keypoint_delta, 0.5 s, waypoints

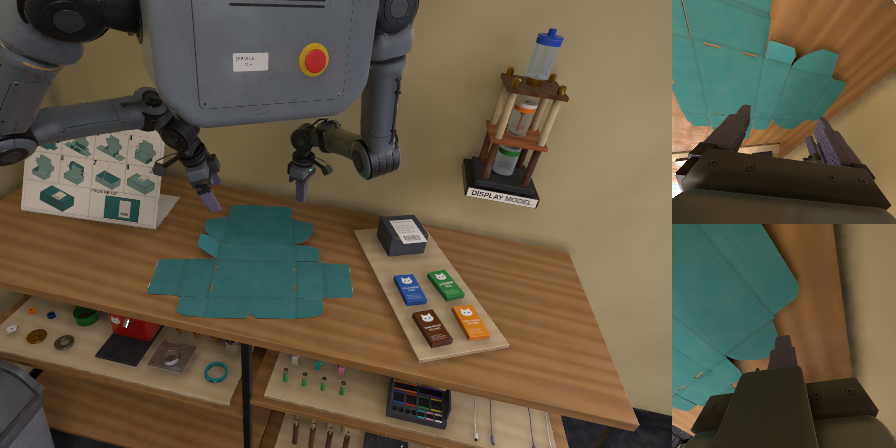R -35 748 1211, 0 100 1, 37 -1 93, 0. L -254 624 989, 26 93 27, -20 -22 96, 90. Base. Camera 836, 6 57 82, 99 -10 0

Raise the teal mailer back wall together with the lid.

R500500501499500495502500503 L527547509397524459535488545 B500500500
